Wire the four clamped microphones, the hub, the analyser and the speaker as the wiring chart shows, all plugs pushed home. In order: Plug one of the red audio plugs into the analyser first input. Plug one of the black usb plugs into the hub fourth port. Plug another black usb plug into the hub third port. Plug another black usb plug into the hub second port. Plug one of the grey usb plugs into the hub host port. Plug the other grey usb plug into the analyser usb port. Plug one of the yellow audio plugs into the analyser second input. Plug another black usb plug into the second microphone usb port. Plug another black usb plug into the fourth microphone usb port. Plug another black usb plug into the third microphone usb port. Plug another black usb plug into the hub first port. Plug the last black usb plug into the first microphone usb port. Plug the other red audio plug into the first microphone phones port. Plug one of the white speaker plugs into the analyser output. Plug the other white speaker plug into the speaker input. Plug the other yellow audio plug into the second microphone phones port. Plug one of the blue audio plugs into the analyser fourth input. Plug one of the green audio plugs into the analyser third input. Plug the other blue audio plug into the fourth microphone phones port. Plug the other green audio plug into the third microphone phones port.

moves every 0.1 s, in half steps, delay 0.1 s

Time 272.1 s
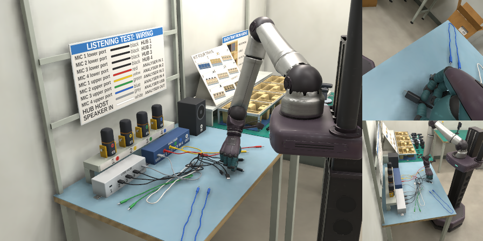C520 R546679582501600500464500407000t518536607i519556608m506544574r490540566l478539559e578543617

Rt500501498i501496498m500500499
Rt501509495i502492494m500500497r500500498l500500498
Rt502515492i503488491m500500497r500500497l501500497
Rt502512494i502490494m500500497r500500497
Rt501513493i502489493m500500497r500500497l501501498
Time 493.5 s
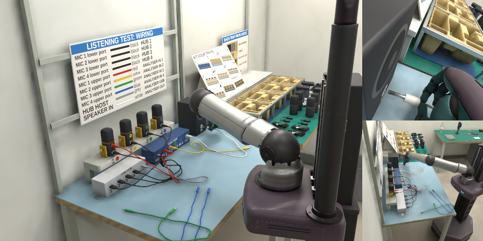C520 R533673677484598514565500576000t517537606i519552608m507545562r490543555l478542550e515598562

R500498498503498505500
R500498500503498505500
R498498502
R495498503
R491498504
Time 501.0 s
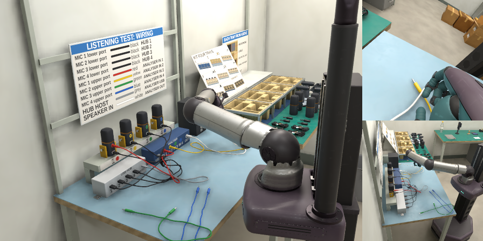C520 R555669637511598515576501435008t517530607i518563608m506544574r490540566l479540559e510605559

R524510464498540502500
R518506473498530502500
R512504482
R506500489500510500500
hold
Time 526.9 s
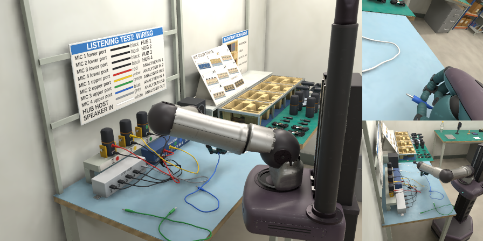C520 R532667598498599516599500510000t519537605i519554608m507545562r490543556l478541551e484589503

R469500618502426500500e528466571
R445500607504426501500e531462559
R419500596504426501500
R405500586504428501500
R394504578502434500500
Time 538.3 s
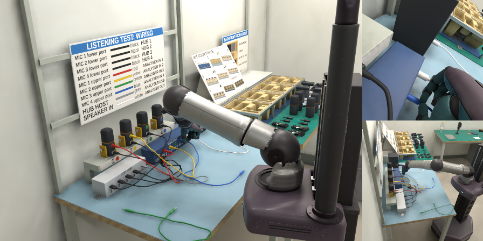C520 R499673640486599509555500584000t516538606i519552608m507544565r490542558l478541553e493586530

hold
R496498501t504517489i504484488m500500498r500501499l500500499
R505500497t504518489i504483488l500501499
R509500496t504515491i503487490m499500500l500500501
Rt503506497i501497496m499500504r500498504l501499504
Rt501497500i499507499m500497507r500496505l501498506
Rt501494501i499510500m500499508r500499504l500499503
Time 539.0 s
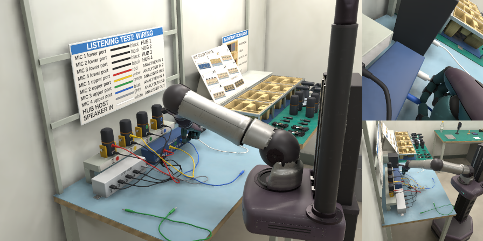C520 R499673640485598510554500584000t517538606i519553608m506544566r490541560l479541554e494584530

Rt500493501i498510501r500500503l500500502
Ri499504501m500501504r500500502l500500502
Rt500499500r500500502
Ri500499500r500500502
R507488493r500500502l500499501
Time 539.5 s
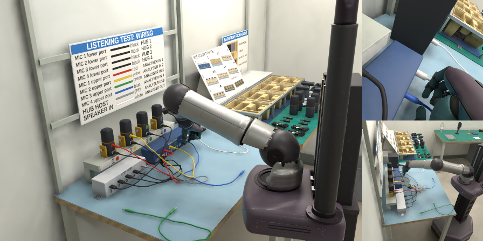C520 R500673640485598510554500584006t517532607i518562608m506543574r490540564l479540558e494584530

R515474485
R530452472500498500500
R542434456t500498500i500501500
R551420431
R552412405
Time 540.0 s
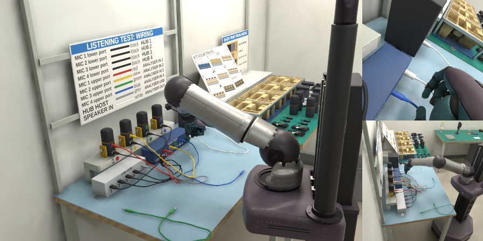C520 R504665635485598510554500584007t517531607i518563608m506543574r490540566l478539559e496577527

R544418378500498500500
R532432355
R520446343
R514456335
R502462333e525470330
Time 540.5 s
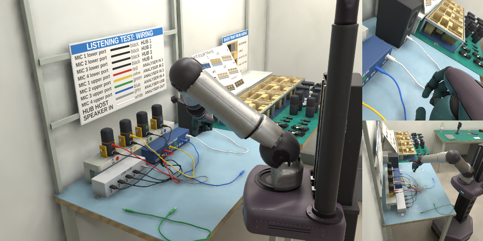C520 R511651610485598510553500585008t517530607i518563608m506543574r490540566l478539559e501559505

R490468332e527488322
R470476337500498500500e529510320
R449486342
R429494349500496500500
R413502356498496500500
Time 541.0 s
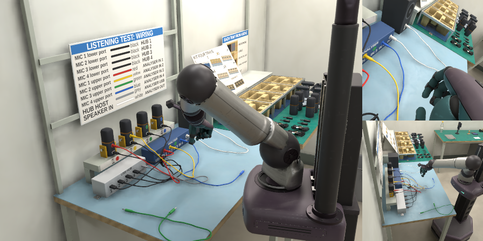C520 R506646577484598510552499585008t517530607i518563608m506543574r490540566l478539559e507556470

R404504360498494500500
R400508363498494500500
R398508362500494500500
R398508362500494500500
R398506362500494500500
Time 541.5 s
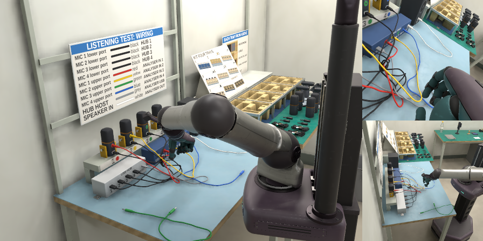C520 R487647549484598509549499587008t517530607i518563608m506543574r490540566l478539559e515568443

R397504364498494500500
R404510374498494500500
R412520390498492500500
R426550413500490502500
R438582432500490502500
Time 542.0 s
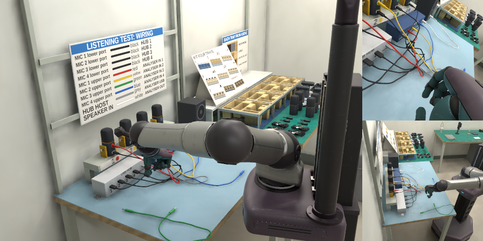C520 R467649523484598509545499589008t517530607i518563608m506543574r490540566l478539559e522578429

R451598451500490502500e481562484
R459596461498492500500e480558488
R469580471498492500500e481548494
R478562479e487538495
R486540487
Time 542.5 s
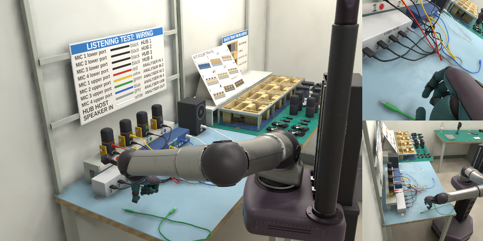C520 R458667514484598508539499592008t517530607i518563608m506543574r490540566l478539559e519589426

hold
R498508498
hold
R502500500
hold
R498502502
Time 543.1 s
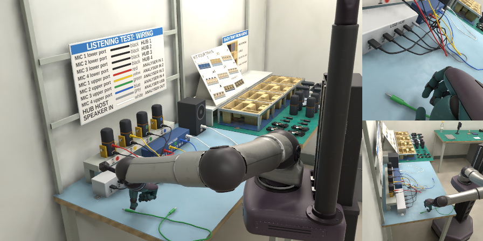C520 R456671512484598507539500592008t517530607i518563608m506543574r490540566l478539559e518592426

R486512507
R475524513
R465534519500502500500
R463540519
R472540515
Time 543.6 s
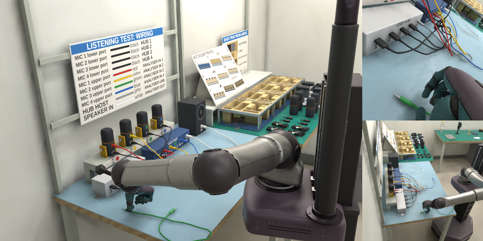C520 R452675514484598507539500592008t517530607i518563608m506543574r490540566l478539559e515594427

R484536509
R495524505
R500514502
hold
hold
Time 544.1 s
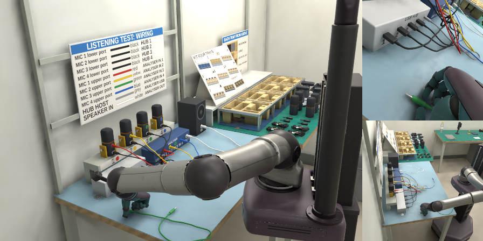C520 R449681516484598507539500592008t517530607i518563608m506543574r490540566l478539559e510599430

Rt500502500i500497500
Rt500505500i500494500
hold
Ri501494500
Rt500502500i501494500
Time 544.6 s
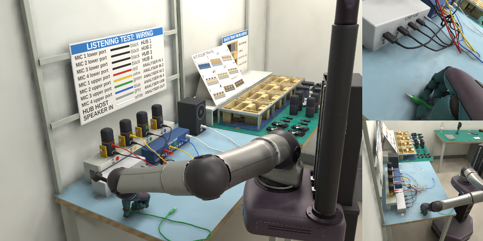C520 R449681516484598507539500592001t517534607i518558608m506543574r490540566l478539559e510599430

Ri500499499
Rt501502497i501496496m500500499
Rt501509494i502490493m500500497r500500497l501501498
Rt502515490i503485490
R502496500m500500497r500500497l501500497
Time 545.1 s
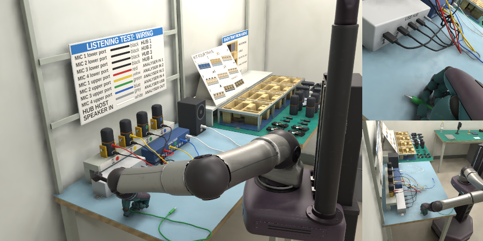C520 R449681516484598507539500592000t518536605i519554607m507543572r490540564l479540558e510599430

R502492500t502516492i503484491m500500497r500500497l500500498
R502484500m500500497r500500497l500500498
R502474502i503484490m500500497r500500497l500500498
R502462502t502516490m500500497r500500497l500501498
R502450502
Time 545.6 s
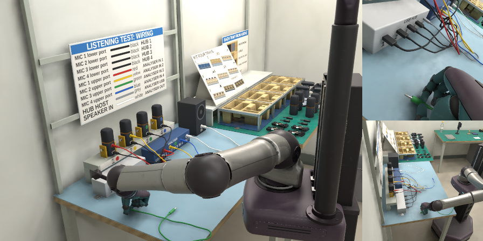C520 R449678516484598507540500592000t518536606i519553608m507543568r490540560l479540554e511598430

R502456500m500500497r500501498l500501498
R502470500
hold
Rm500501498r499501499l500501498
hold
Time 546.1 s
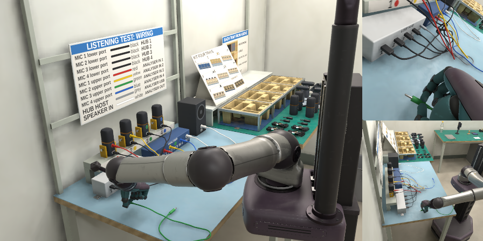C520 R449672516484598507540500592000t518536606i519553608m507544564r491541557l478541552e512594430

hold
R512490509500510500500m500501500r500502499
R525484519500522500500
R539472530498536500500
R551466541498546500500
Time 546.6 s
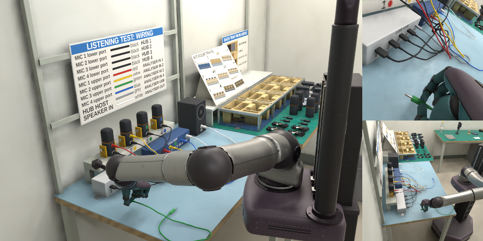C520 R451670517484598508546500589000t518536606i519553608m507545563r490543556l478542551e512594430

R563458550498556500500e477496522
R572452556500564500500
R579450561500568500500
R587452565500570500500
R602458572500570500500
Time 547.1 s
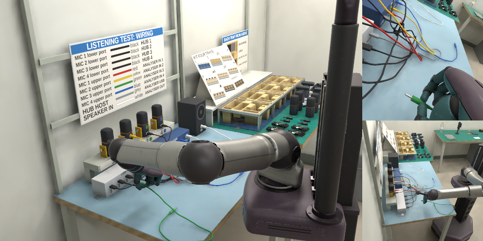C520 R464662528489598513577500564000t518536606i519553608m507545563r490543556l478542550e507592435

R615466577498570500500
R629480580498564500500e460494553
R639492580498556500500
R645504579500548498500
R647508579500542498500
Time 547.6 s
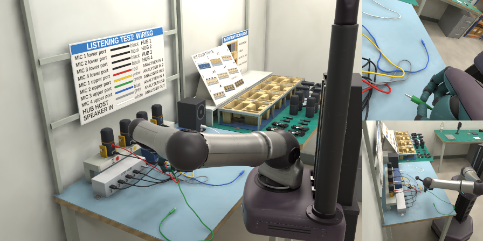C520 R488657543495599516597501524000t518536606i519553608m507545563r490543556l478542550e499589445

R641512586500534498500
R633512597500524500500
R617514614500504500500
R598514628500482500500e459496610
R576514644502460498500e468488616
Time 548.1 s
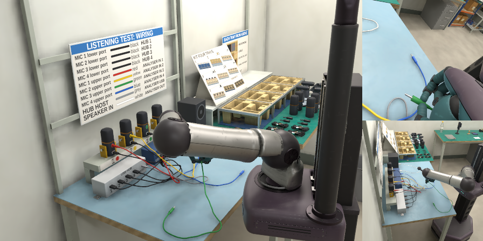C520 R514660563498599516600501507000t518536606i519553608m507545563r490543556l478542550e491588462

R560514653502446498500e477478622
R546514661502436500500e490462637
R536516663502432500500
R510520661500430502500
R480524655499430504500
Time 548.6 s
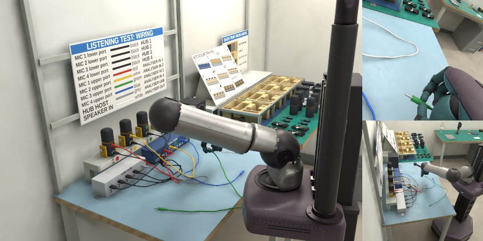C520 R525664597492599513588501548000t518536606i519553608m507545563r490543556l478542550e487580494

R440528641497432505500
R409530622494438507500
R391530602493448507500
R388528587493458507500
R400524571495470505500
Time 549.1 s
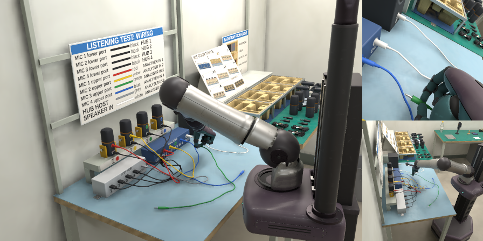C520 R511669619485599504564507576000t518536606i519553608m507545563r490543556l478542550e492575515

R413518558497480504500
R432514543
R449508530
R470506516
hold
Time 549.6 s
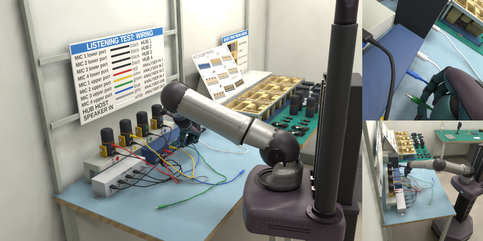C520 R496673629484599500556509583000t518536606i519553608m507545563r490543556l478542550e493581524

R495500503
hold
Rt503516491i504484488
hold
hold
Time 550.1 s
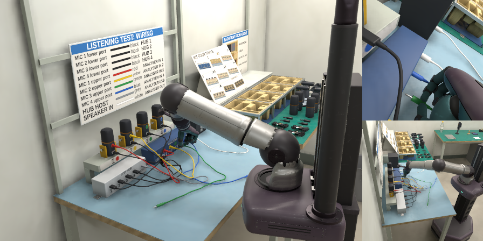C520 R495673630483599500555509583000t518536606i519553608m507545563r490543556l478542550e492582525

hold
R500498498
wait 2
R498498498502498502500
R496496499504494503500
R494494501503492505500
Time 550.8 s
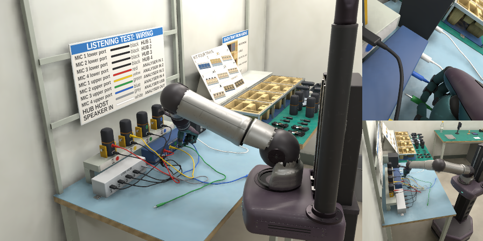C520 R495673630483599501555509583000t518536606i519553608m507545563r490543556l478542550e492582525

R494496501
R495498503
R493498505
R493498505
R493498505
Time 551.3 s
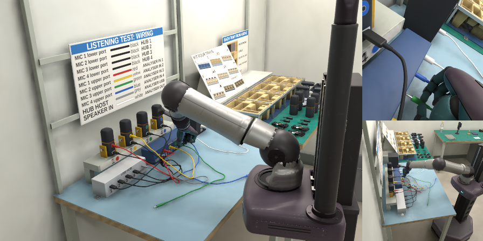C520 R493673630481598501552509585000t518536606i519553608m507545563r490543556l478542550e493581525

R495498505
R495498503
hold
hold
hold
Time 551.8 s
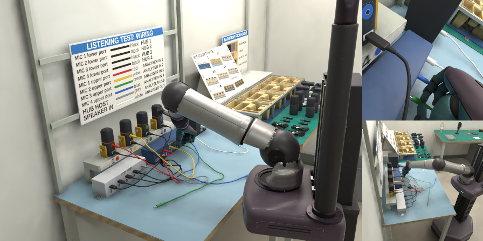C520 R492673631481598501552509585000t518536606i519553608m507545563r490543556l478542550e493581526

R496498501500504500500
R493498503500508500500
R489498504500510498500
R489498504500512498500
R487498505
R489498506500506500500
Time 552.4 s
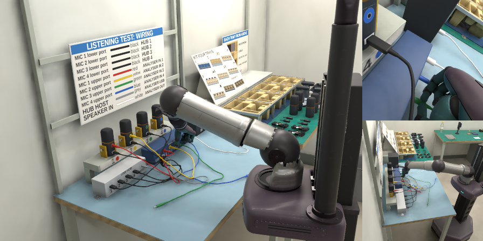C520 R491673632482598502557509582000t518536606i519553608m507545563r490543556l478542550e492584525

R489498506
R486498507
R486498509
R484496509
hold
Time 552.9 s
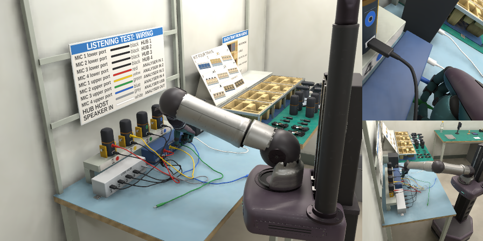C520 R490673632482598502559509581000t516536606i519553608m507545563r490543556l478542550e491586526

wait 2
R496498501
R500498498t503512494i503488491
R501498496t501504498i501495497
Rt500499500i500501500
Rt500497500i500503500
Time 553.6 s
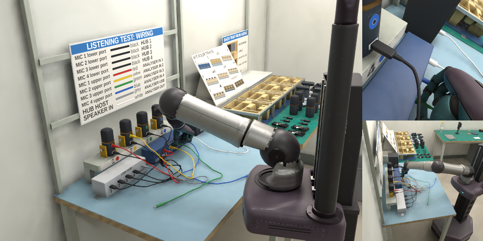C520 R490673633482598503558509581000t516536606i519554608m507545563r490543556l478542550e491586525

Rt500495500i500504500
Rt501493501i499508499m500499505r500498504l500498504
Rt501498500i499507499m500498507r500499503l500499503
Rt501501501i499503500m500498508r500498506l501498505
Rt501502500m500500506r500499504
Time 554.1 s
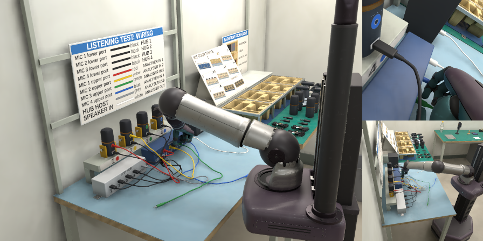C520 R490672632482598502558509581008t517530606i518562607m507544567r490542559l478540553e491586525

R509500496502498500500t500501500r500500504l500500502
R516500491502494502500r500500502l500500502
R521502486502492502500m500500501r500500502
R522502484502492502500r500500502l500500502
Rr500500502
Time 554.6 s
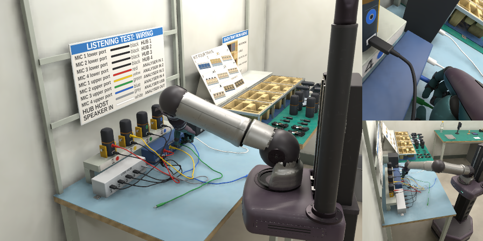C520 R491673631481598503556508582006t517532606i518562608m507544573r490541564l478539557e492584525

Rr500499501l501500502
R505498497500498500500
hold
hold
Rt500505500i501495500
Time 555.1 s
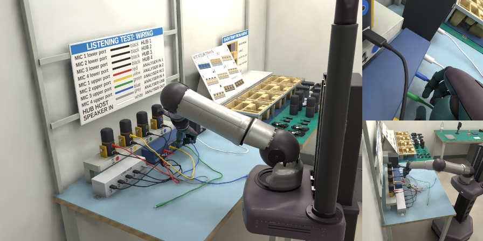C520 R493673630481598503554508584006t517532606i518563608m507543574r490540566l479539560e493581524

hold
Ri501495500
Ri500495500
Ri500495500
Rt500501500i500495499
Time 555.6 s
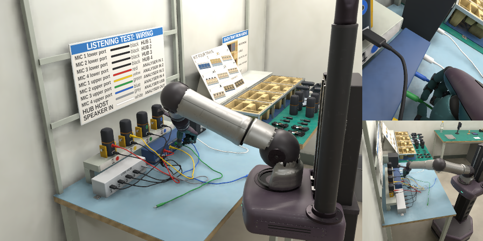C520 R493673630481598503554508584000t517537606i519556608m507544574r490540566l479539560e493581524

Rt500502500i500500499
Rt501502499i501496498
Rt501509495i502489494m500500498r500501498l500500498
Rt502515491i503484490m500500497r500500497
Rt502516489i503483488m500500497r500500497l501500497
R496498501t502516489m500500497r500500497
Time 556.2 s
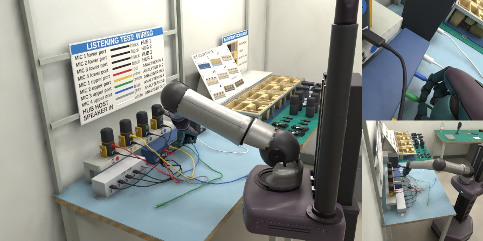C520 R494673630481598503554508584000t518538606i521552608m507544572r490540564l479539558e493581524

R493498503m500500497r500500497l501500498
R491496504t503516490m500500497r500500497l500500498
R489496506m500500497r500500497l500500498
R486496507m500500497l500500498
R484496509m500500497r500501497l500501498
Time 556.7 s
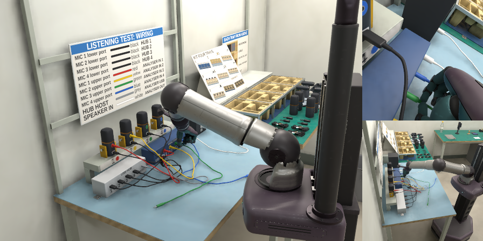C520 R493673630481598502554508584000t517539606i519552607m507544567r490540559l479539554e492582525

hold
Rm500501498l500501498
hold
Rr499501499l500501499
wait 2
R494498501r500502499
R500498498t503516490r500501500
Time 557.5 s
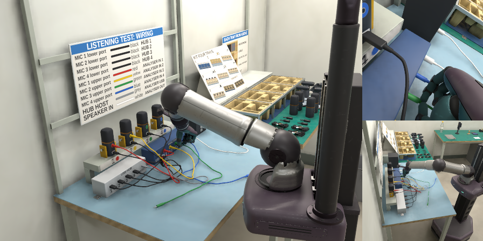C520 R493673631481598503555508583000t517539606i519552607m507545563r490542556l478541551e492582525

R500498498t502511493i502489493m500500502r500500501l500500501
Rt501501498i500500498m500498504r500498506l501497503
Rt501495501i499508500m499499507l501498507
R498498500t500494501i498509500m499500506r500499508
Rt501494502i499508501m500500502l500500504
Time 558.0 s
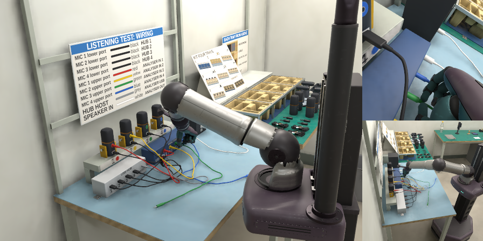C520 R493673630481598503554508584000t517536606i519557607m506543569r490541562l479539556e492581525

Rt500497500i499503500m500500502r500500502
Rm500500502r500500501l500500501
R505496497i500499500
R514488491502502500500m500500502
R526474483504504499500m500500502
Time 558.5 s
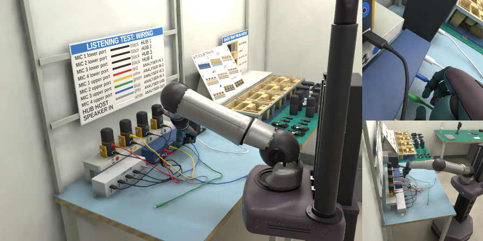C520 R493673630481598503554508584006t518532606i518562608m506543572r490540566l479539559e493581525

R543456472507508497500
R557438463507510495500t500498500i500502500
R567418455507514493500
R572408449507520493500i500501500
R569430441505536495500
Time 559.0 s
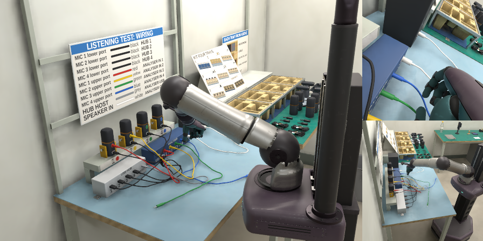C520 R503662624484598508560503580008t518530606i518564608m506543574r490540566l479539559e493575517

R565462434503552496500
R561492431500564498500
R557508430500570498500e460568449
R558516428500572498500e463572460
R558520428500572500500e470566469
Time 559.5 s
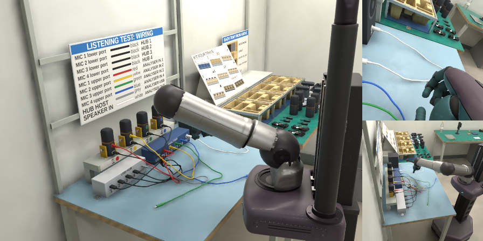C520 R516656611490598515585501553008t518530606i518564608m506543574r490540566l479539559e489578504

R558522428498572500500
R558522428498572500500
R557524430498572500500
R557522430498574500500
R557524430498572500500
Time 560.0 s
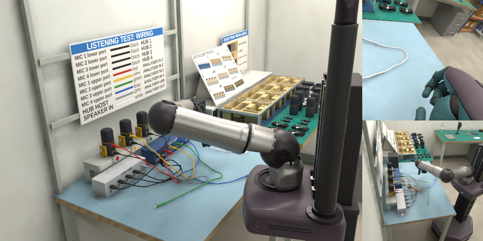C520 R528661596499598518600501501008t518530606i518564608m506543574r490540566l479539559e484590499

R559524431498572500500
R557522430498572500500
R559522431498572500500
R557522430498572500500e498522530
R557522430498570500500e499520533
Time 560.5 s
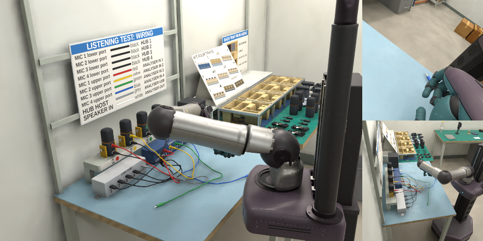C520 R540666582508598516588501452008t518530606i518564608m506543574r490540566l479539559e483594503

R555520434498568500500e499518533
R549520439498562500500
R543516448498554500500
R538514457500546502500
R532510466500536502500
